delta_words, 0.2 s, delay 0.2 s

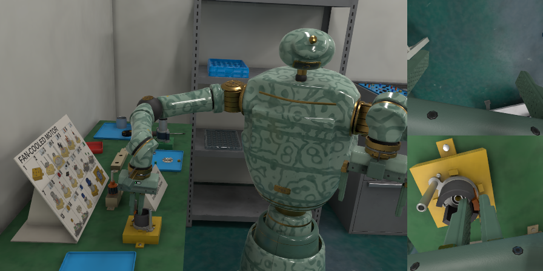R -176 590 965, -10 100 1, -99 -10 -2, 13. L 395 403 734, 0 100 0, 87 0 -50, 110. Base. Camera 672, 2 33 94, 100 -5 0

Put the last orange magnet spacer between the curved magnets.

R right 1 up 36 tipright 4 L right 0 B500500500
